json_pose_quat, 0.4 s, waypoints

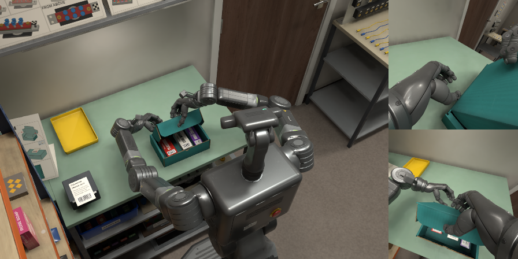R 505 4 1037, -15 50 -85, 98 -3 -19, 53, tips 18 12 125, 21 80 125, 4 80 125, -12 78 122, -28 80 109. L 595 46 907, -39 -66 -64, -86 52 0, 31, tips 15 -24 124, 21 -70 125, 4 -70 125, -13 -70 121, -27 -72 109. Base. Camera -487 487 2360, 54 -31 -78, -48 -88 2
{"right": {"position": [0.505, 0.004, 1.037], "rotation": [0.246, -0.706, -0.653, -0.118], "gripper": 0.053, "thumb": [0.018, 0.012, 0.125], "index": [0.021, 0.080, 0.125], "middle": [0.004, 0.080, 0.125], "ring": [-0.012, 0.078, 0.122], "little": [-0.028, 0.080, 0.109]}, "left": {"position": [0.595, 0.046, 0.907], "rotation": [0.366, 0.446, -0.790, 0.208], "gripper": 0.031, "thumb": [0.015, -0.024, 0.124], "index": [0.021, -0.070, 0.125], "middle": [0.004, -0.070, 0.125], "ring": [-0.013, -0.070, 0.121], "little": [-0.027, -0.072, 0.109]}, "base": [0.000, 0.000, 0.000]}

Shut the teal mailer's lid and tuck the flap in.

{"right": {"position": [0.474, 0.005, 1.012], "rotation": [0.136, -0.679, -0.685, -0.228], "gripper": 0.043, "thumb": [0.015, 0.019, 0.124], "index": [0.021, 0.076, 0.124], "middle": [0.004, 0.076, 0.125], "little": [-0.027, 0.076, 0.109]}, "left": {"rotation": [0.367, 0.446, -0.789, 0.208]}}
